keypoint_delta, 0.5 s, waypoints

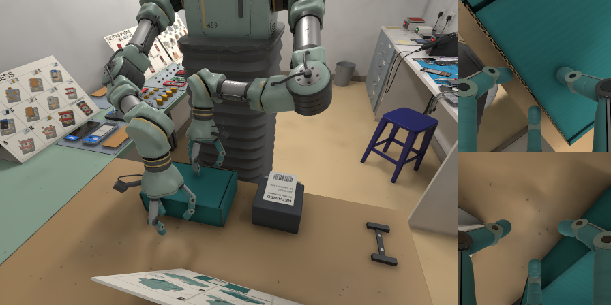R -169 494 386, 2 98 -19, 26 18 95, 64, tips 0 -40 146, 34 21 147, -35 20 147. L -103 484 564, -9 94 -33, -25 -34 -91, 61, tips 0 39 147, 33 -19 147, -33 -19 147. Base. Camera 555, -3 61 79, 100 4 0

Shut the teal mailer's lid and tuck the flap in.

R499497498499499495501500503t500500500i500500500m500500500 L500500500498498496500501504t500500500i500500500m500501500 B500500500
